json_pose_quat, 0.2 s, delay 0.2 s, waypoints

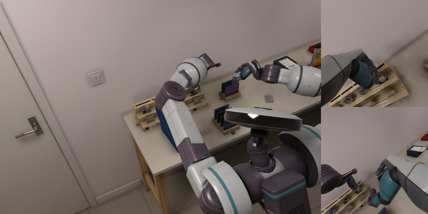R 716 -307 302, 55 59 -59, 70 -71 -7, 33, tips 24 21 137, 24 95 138, 8 54 93. L 929 -160 161, 0 13 -99, -100 0 0, 3, tips 22 -44 153, 30 -67 155, 6 -68 155. Base. Camera -408 534 1361, 70 -23 -67, -41 -91 -11
{"right": {"position": [0.716, -0.307, 0.302], "rotation": [0.199, -0.831, -0.322, -0.408], "gripper": 0.033, "thumb": [0.024, 0.021, 0.137], "index": [0.024, 0.095, 0.138], "middle": [0.008, 0.054, 0.093]}, "left": {"position": [0.929, -0.160, 0.161], "rotation": [0.045, -0.706, 0.705, 0.048], "gripper": 0.003, "thumb": [0.022, -0.044, 0.153], "index": [0.030, -0.067, 0.155], "middle": [0.006, -0.068, 0.155]}, "base": [0.000, 0.000, 0.000]}

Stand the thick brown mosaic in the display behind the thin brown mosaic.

{"right": {"position": [0.715, -0.306, 0.302], "gripper": 0.034, "index": [0.024, 0.095, 0.139]}, "left": {"position": [0.929, -0.160, 0.159], "rotation": [0.047, -0.705, 0.706, 0.047], "gripper": 0.000, "thumb": [0.024, -0.059, 0.148], "index": [0.029, -0.057, 0.151], "middle": [0.007, -0.062, 0.152]}}
